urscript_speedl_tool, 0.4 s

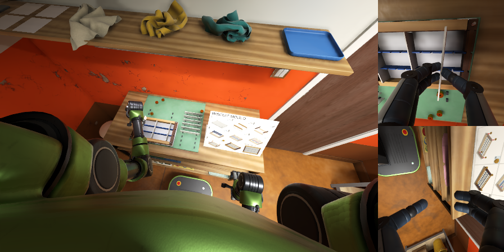R 247 783 49, 7 93 37, 17 -38 91, 45, tips 0 -32 130, 12 31 130, -12 30 130. L -359 828 449, 9 100 -2, -95 9 29, 0, tips 0 8 144, 12 -7 146, -12 -7 146. Base. Camera 1754, 0 89 46, 100 0 0

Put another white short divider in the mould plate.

speedl(in_tool([0.001, 0.001, 0.000, 0.00, 0.00, 0.00]), a=5) # right
rq_move(164) # right
set_thumb([0.000, 0.000, 0.000]) # right
set_index([0.000, 0.000, 0.000]) # right
set_middle([0.000, 0.000, 0.000]) # right
speedl(in_tool([0.001, 0.022, 0.038, 0.00, -0.01, -0.08]), a=5) # left
rq_move(255) # left
set_thumb([0.000, 0.000, 0.000]) # left
set_index([0.000, 0.000, 0.000]) # left
set_middle([0.000, 0.000, 0.000]) # left
set_base([0.000, 0.000, 0.000])
